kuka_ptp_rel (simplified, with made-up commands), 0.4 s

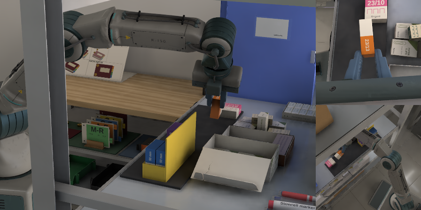R joints 34 42 34 56 12 91 92, 649 -66 81, 1 55 -83, 99 -13 -8, 21. Torso joints 552. Base. Camera 663 -1321 498, -12 94 -33, 99 13 2

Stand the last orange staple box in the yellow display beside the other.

PTP_REL {A1 -2.59, A2 -2.65, A3 -2.57, A4 0.96, A5 -4.56, A6 14.74, A7 2.71}
GRIP(15.6)
